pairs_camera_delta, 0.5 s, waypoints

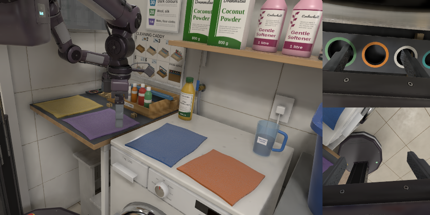R -131 24 701, -9 93 35, 19 36 -91, 110. L -365 -131 1573, -25 85 47, 63 -23 74, 91. Base. Camera 1321, 8 -93 -35

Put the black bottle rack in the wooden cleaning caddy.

R: position x=+0 y=+0 z=+0 rotation rx=+0.1 ry=+0.0 rz=+0.0 | L: position x=+1 y=-1 z=+0 rotation rx=-0.1 ry=+0.0 rz=+0.0 grip=-15 | base forward=+0 left=+0 turn_left=+0.0
